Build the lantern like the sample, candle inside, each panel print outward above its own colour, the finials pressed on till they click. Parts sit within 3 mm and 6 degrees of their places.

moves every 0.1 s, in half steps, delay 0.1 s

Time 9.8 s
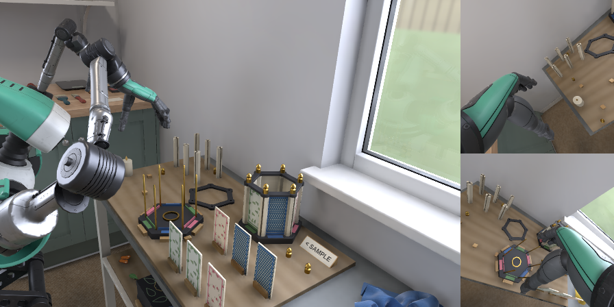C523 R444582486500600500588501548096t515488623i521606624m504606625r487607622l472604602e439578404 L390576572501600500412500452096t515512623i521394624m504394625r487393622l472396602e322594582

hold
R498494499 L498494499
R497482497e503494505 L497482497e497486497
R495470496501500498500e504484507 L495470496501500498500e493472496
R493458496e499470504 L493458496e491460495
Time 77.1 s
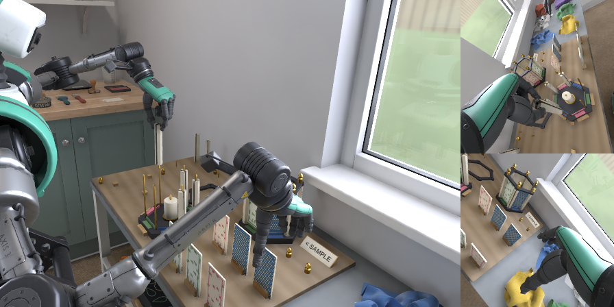C523 R524602388500600500554500584096t515488623i521606624m504606625r487607622l472604602e448592330 L452586501499600500410499543006t515469624i516439625m506457568r490460561l480463557e362561553

L500510500e498500499
L500508500
hold
hold
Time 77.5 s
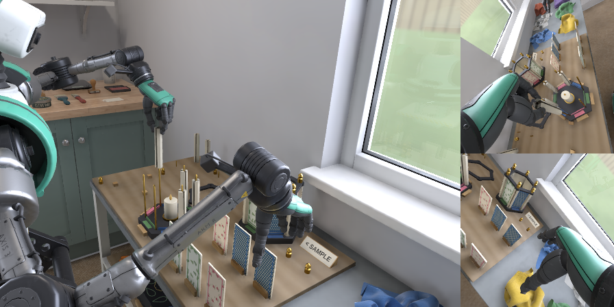C523 R524602388500600500554500584096t515488623i521606624m504606625r487607622l472604602e448592330 L452588501500600500410499543006t515469624i516439625m506457568r490460561l480463557e361562553

hold
hold
L498510499501498498500
L498524499501496498500
L496546499
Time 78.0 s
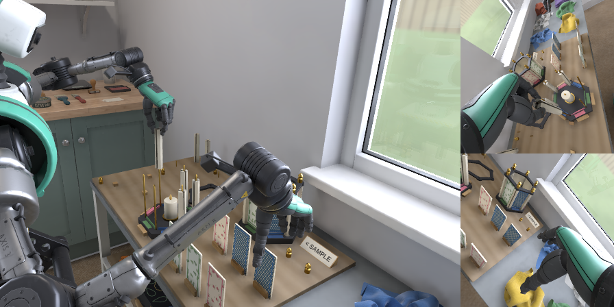C523 R524601388500600500554500584096t515488623i521606624m504606625r487607622l472604602e448592330 L452589501500600501409500542006t515469624i516439625m506457568r490460561l480463557e361562553

L496566501500496500500
L498584499
L498590499
L498590499
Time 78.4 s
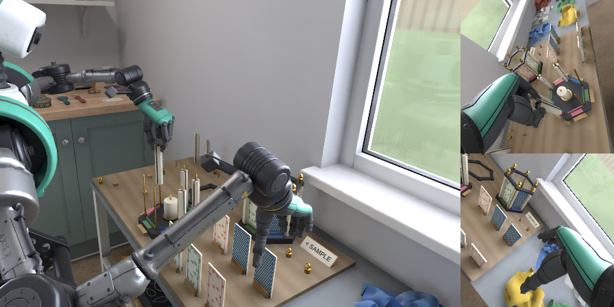C523 R524601388500600500554500584096t515488623i521606624m504606625r487607622l472604602e448592330 L452604501500600501408500540006t515469624i516439625m506457568r490460561l480463557e358566553

L498582499501500498500
L498562499e496512499
L498542499
L500524500
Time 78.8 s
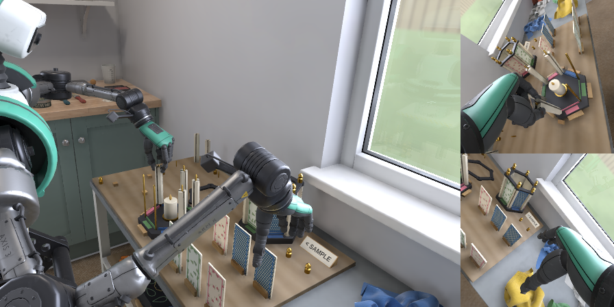C523 R524602388500600500554500584096t515488623i521606624m504606625r487607622l472604602e449592330 L451620501501600501408500540006t515469624i516438625m506457568r490460561l480463557e357572553

L500512500
L500504500
hold
hold
Lt502486496i502513496l500501501
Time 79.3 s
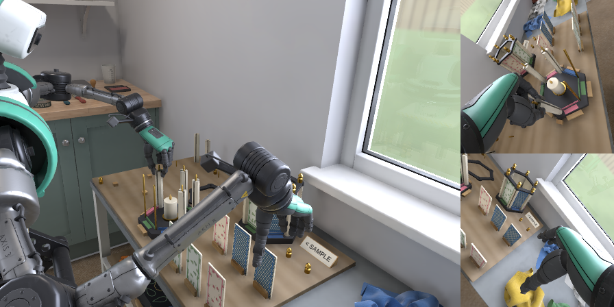C523 R524601388500600500554500584096t515488623i521606624m504606625r487607622l472604602e449592330 L451622501501600501408500540007t515469624i516438626m506457568r490460561l480464557e357572553

Lt501495499i501505499
Lt500501500i500499500l500499500
Lt500501500i500499500l500499499
Lt500502500i500498500
Lt500502500i500498500l501500500
Lt500506500i499494500m500500501r500500501l501500501
Lt500507500i499493500m500500502r500500502l500499501
Lt500505500r500501503l500498502
Lm500500502r500501503
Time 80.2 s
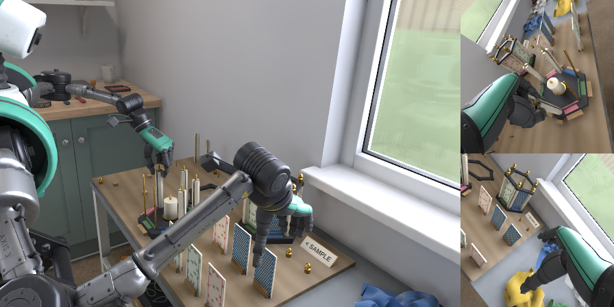C523 R524601388500600500554500584096t515488623i521606624m504606625r487607622l472604602e449592330 L451622501501600501408500540016t515475624i515431626m506457569r490460562l479463557e357572553

Lm500500502r500500502l500499502
Lm500500502r500500502
Lm500500502
L500496500m500500502
L500492500m500500502
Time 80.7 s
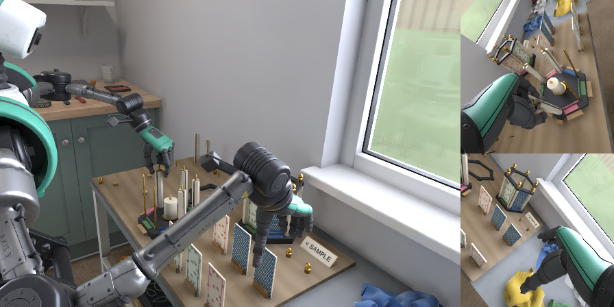C523 R524601388500600500554500584096t515488623i521606624m504606625r487607622l472604602e449592330 L451622501501600501408500540020t515478624i515428626m506457572r490460565l479461560e357572553

L501480502
L502468507
L508462521500496500500
L515464542500492500500
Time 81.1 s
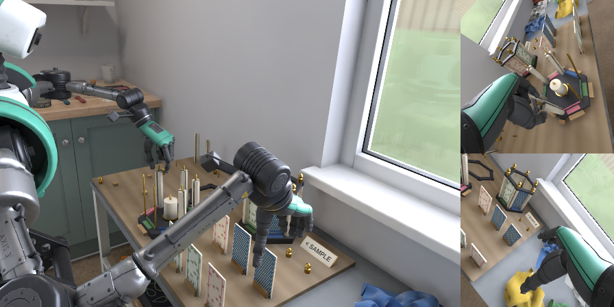C523 R524601388500600500554500584096t515488623i521606624m504606625r487607622l472604602e449592330 L452617502501600501408500540020t515478624i515428626m506457574r490460566l479461560e357571553

L527476566500488500500
L534488585499484502500
L537498594499482502500
L538500598500480500500
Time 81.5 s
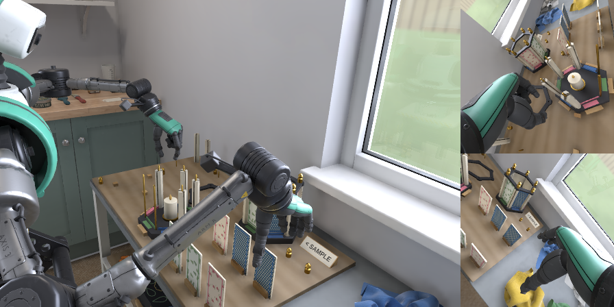C523 R524601388500600500554500584096t515488623i521606624m504606625r487607622l472604602e449592330 L457613516500600501405500531020t515478624i515428626m506457574r490460566l479461560e356570553

L538502600500480500500
L540502601500482500500e517496499
L540502601502482501500
L540500601502480499500
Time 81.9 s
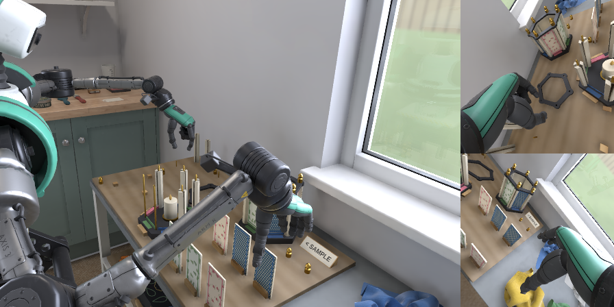C523 R524601388500600500554500584096t515488623i521606624m504606625r487607622l472604602e448592330 L466613541500600500401500516020t515478624i515428626m506457574r490460566l479461560e360570553

L538502598502480499500
L540502601500482500500
L540502601500482500500
L540502599502480499500
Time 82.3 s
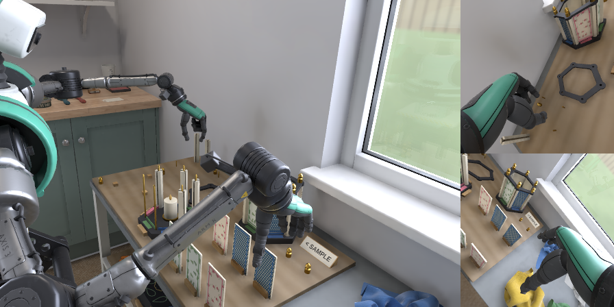C523 R524601388500600500554500584096t515488623i521606624m504606625r487607622l472604602e448592330 L473613559499600499400499504020t515478624i515428626m506457574r490460566l479461560e366570552

L537504596502480499500
L535506589502482501500
L530514571502486501500
L522520552502490499500
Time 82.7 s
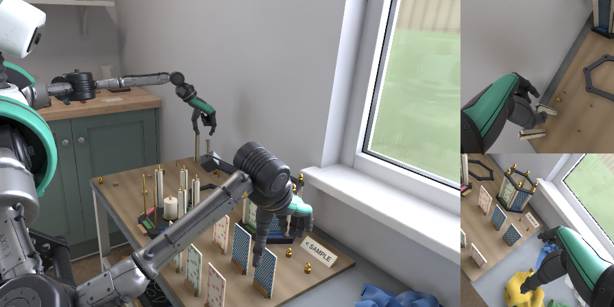C523 R524601388500600500554500584096t515488623i521606624m504606625r487607622l472604602e448592330 L481615580499600499401499490020t515478624i515428626m506457574r490460566l479461560e381571548

L513520529
L505516512e509498496
L501510502
hold
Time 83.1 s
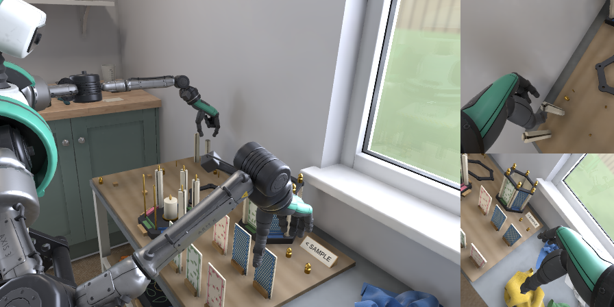C523 R524602388500600500554500584096t515488623i521606624m504606625r487607622l472604602e448592330 L483619584500600500401500488020t515478624i515428626m506457574r490460566l479461560e384572546

hold
hold
L498516499t500497500i500504500
L498534499t500495500i500506500
L498540499i500506500
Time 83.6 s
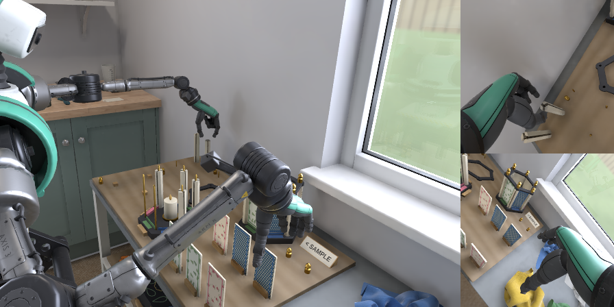C523 R524601388500600500554500584096t515488623i521606624m504606625r487607622l472604602e448592330 L483620584500600500401500487019t515477624i515429626m506457574r490460566l479461560e384572547

L499532498t500495500i500506500
L500516500t500496500i500506500
Lt500496500i500506500
L500500500t500496500i501507500
